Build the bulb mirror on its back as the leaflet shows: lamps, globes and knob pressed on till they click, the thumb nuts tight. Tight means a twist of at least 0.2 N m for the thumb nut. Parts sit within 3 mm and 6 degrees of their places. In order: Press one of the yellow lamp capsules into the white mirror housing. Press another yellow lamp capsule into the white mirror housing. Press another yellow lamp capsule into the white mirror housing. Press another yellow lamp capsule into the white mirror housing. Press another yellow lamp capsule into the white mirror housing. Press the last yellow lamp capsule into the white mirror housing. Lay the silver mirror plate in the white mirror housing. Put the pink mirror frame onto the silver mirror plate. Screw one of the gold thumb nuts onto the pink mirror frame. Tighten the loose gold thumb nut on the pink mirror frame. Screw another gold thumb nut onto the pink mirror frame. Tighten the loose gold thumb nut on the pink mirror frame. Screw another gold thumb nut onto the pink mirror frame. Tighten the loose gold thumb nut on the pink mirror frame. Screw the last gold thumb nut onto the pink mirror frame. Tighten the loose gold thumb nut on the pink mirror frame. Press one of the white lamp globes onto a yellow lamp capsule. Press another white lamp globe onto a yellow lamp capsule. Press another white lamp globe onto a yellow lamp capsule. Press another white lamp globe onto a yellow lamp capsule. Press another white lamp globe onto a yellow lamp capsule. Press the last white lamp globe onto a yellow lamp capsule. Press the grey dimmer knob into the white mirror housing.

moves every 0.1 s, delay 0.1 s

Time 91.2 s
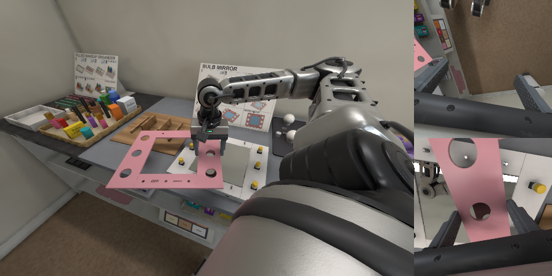C539 R502588337500600500400500502077e575527335 L419510236500600500432500427110e402487174 E452539

R500499501 B501500459
L501500501 B501500445
R501499500500500502500 B501500436
B501500432
L500500500 B501500433
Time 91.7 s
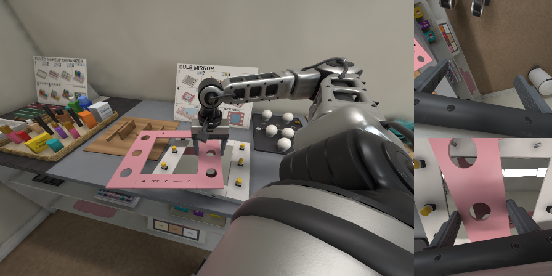C539 R503588337500600500400500501077e574527335 L419510236500600500432500427110e402487174 E452539

B501500438
B500500448
R499499500 B500500463
B500500480
hold
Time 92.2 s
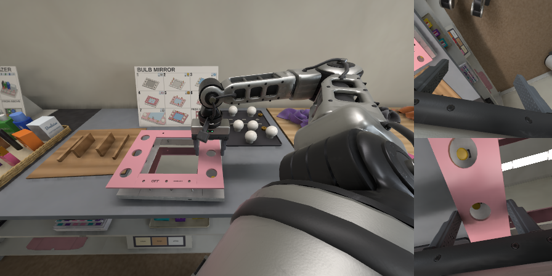C539 R502588337500600500400500502077e575527335 L419510236500600500432500427110e402487174 E452539

R498499500 L499500499
hold
L500500499
hold
hold
R501505500
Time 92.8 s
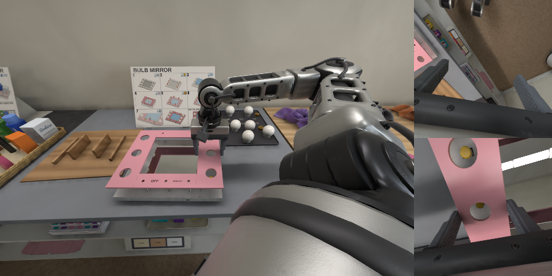C539 R502588337500600500400500501077e574527336 L419510236500600500432500427110e402488174 E452539

R501512500
R501515500
R500513500
R500508500
hold
